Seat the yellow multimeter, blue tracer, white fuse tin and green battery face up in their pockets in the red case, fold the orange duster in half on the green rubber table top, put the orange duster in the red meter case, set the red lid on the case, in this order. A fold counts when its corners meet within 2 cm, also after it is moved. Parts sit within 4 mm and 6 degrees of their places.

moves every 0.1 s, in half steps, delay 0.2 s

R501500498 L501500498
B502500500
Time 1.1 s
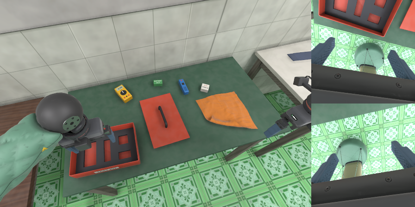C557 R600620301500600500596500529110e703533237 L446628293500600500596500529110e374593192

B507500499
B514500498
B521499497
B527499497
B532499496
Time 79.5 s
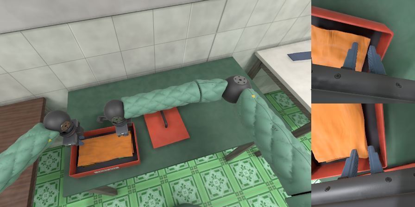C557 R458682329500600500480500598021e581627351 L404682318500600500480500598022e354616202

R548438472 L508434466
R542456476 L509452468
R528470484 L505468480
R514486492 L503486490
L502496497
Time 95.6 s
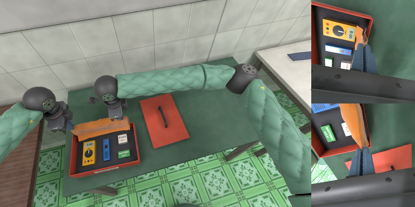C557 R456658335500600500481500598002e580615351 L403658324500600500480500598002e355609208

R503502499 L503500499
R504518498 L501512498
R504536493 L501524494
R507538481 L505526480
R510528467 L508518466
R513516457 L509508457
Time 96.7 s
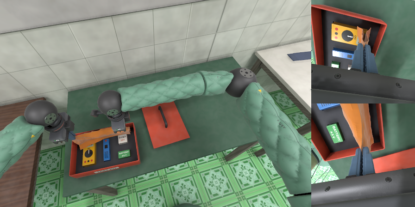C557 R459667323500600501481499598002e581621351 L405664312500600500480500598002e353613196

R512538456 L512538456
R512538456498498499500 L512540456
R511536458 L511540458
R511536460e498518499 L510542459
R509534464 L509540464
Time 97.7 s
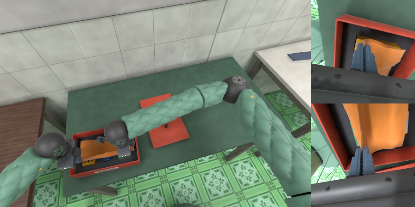C557 R463685303500600500480500598002e579632350 L408684292500600500480500598002e353619180

R506516485 L506518485
hold
L501500498
hold
hold
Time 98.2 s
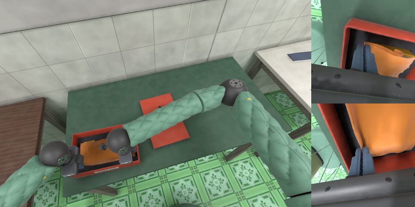C557 R464689300500600500480500598002e579634349 L409689289500600500480500598002e353619177

R503498495 L503498495
R504498489 L504498489
R504498486 L505498484
R505496487 L505496484
R505496487 L505496487
R505496487 L504496489499500502500
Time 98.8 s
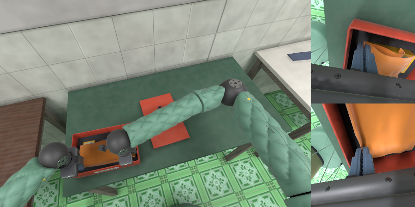C557 R464689298500600500480500598002e578634349 L410689287500600500480500598002e353619176

L502498492
hold
hold
hold
R500482507 L499478509
R498464520 L498458520
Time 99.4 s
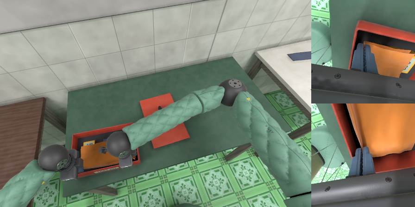C557 R464688296500600500480500598002e578634349 L410688285500600500480500598002e354619174

R497450529e503486502 L497442529e498484527
R495446532e509468505 L495438532
R494444534e504458505 L494434534
R495444536 L494436534
R495450536 L494444538
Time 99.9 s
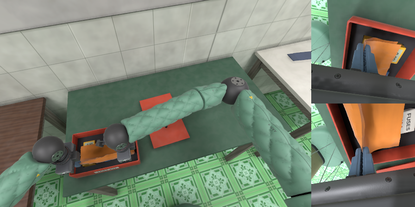C557 R463678302500600500480500598002e579626350 L409676291500600500480500598002e353616180

R494448543 L494446543
R493454544 L494452547
R491458548 L491458548e501480547
R493466549 L493466549
R494478547 L492476546
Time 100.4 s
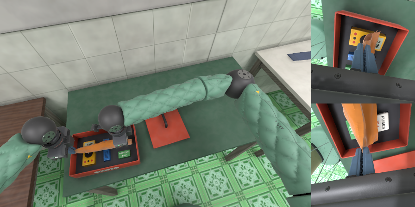C557 R461665313500600500480501598002e580620351 L407663302500600500480500598002e353613190

R494486547 L492484546
R493492544 L490492545
R493496544 L493496544
R493498544 L494500543
R494502543e497498501 L494502543
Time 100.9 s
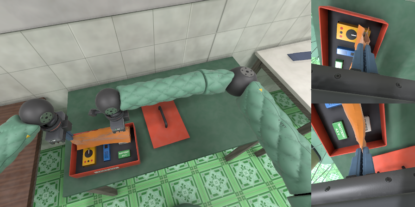C557 R458661325500600499480501598002e581618351 L404658314500600499480501598002e354611201

R494504538e500500500 L494504538
R496510528e497502501 L496508528
R498516515 L498516515
R501520503 L500520504
R503522499 L503520499
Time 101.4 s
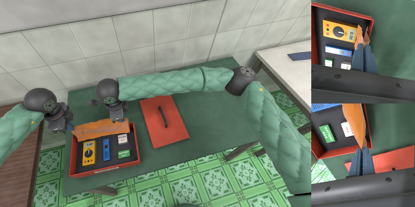C557 R456663335500600499480501598002e581618351 L402660324500600499480501598002e355611208

R503522499 L504520498
R503520499 L504520498
R503512499 L501512498
hold
L503498499
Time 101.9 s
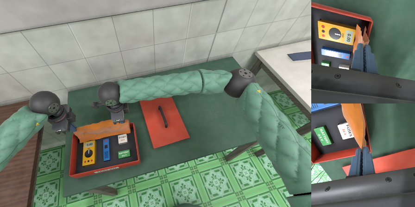C557 R456668335500600500480500598002e581621351 L402666324500600499480500598002e355612208

hold
hold
hold
hold
hold
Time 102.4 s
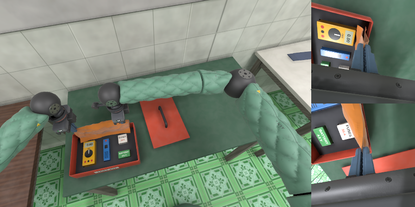C557 R456668335500600500480500598002e581621351 L402666324500600500480500598002e355612208

hold
hold
hold
hold
R503500495 L502498497
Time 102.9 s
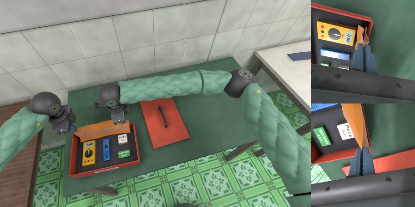C557 R456668335500600500480500598002e581621351 L402666324500600500480500598002e355612208

R506500482 L506498482e499494490
R510498467 L508498466
R512498456 L510498455
R512498456 L510498455
R511500458 L511500458
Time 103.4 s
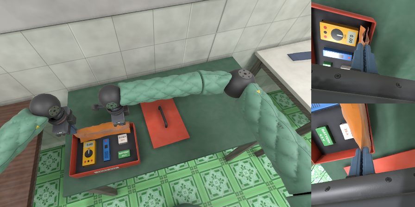C557 R457668331500600500480500598002e581622351 L403666320500600500480500598002e354612203

R511502458 L511502458
R513508454 L512506456
R513514454e500506500 L511512453
R512520456 L512520456
R512524456 L512528456
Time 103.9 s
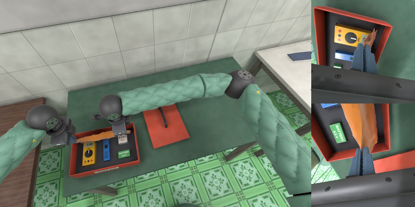C557 R460669320500600500480500598002e581623351 L405667309500600500480500598002e353614194

R511530458 L511532458
R510530459 L510534459
R509530464 L509534464
R508532466 L510536467
R507530472 L507534472
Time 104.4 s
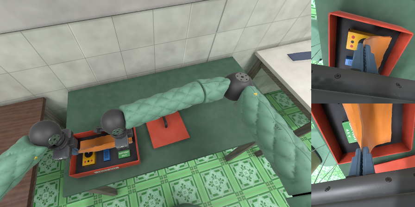C557 R462676309500600500480500598002e580627350 L407674298500600500480500598002e353616185

R508530474 L506534473
R507532476 L507536476
R507534476 L506536478
R506530478 L505536480
R506526482 L507530481
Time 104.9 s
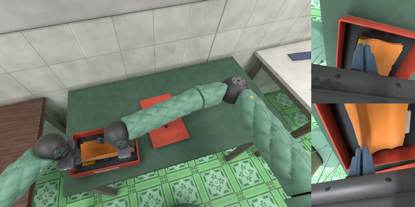C557 R463684303500600500480500598002e579631350 L409683292500600500480500598002e353618180

R504516489 L504516489
hold
R503500499
hold
hold
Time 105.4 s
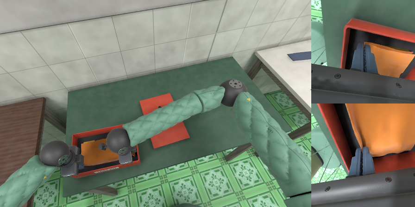C557 R463689300500600500480500598002e579635349 L409689289500600500480500598002e353619178

R497498498 L497500498
R490498497 L489500496
R487500495 L484500495
R487500495 L487498495
L495498497
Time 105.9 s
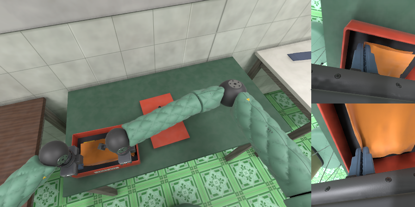C557 R462689299500600500480500598002e577635349 L408689288500600500480500598002e353619176

hold
hold
R501500498501500503520
R501500498e502496501 L501500498
R503500499500500500500
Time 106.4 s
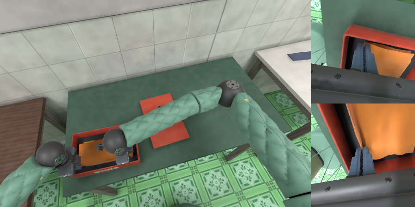C557 R460689299500600500480500598002e576635349 L406689288500600500480500598002e353619175

hold
R501488498
R501466498
R506448506
R513440521
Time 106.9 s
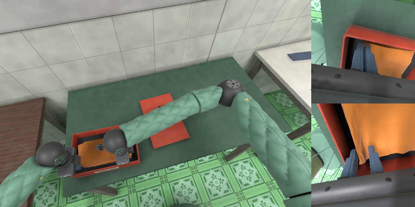C557 R460688299500600500480500598022e576633349 L406689288500600500480500598002e353619175

R528448548
R542470575
R553488596
R558494607e585492512
R556496604e574492508
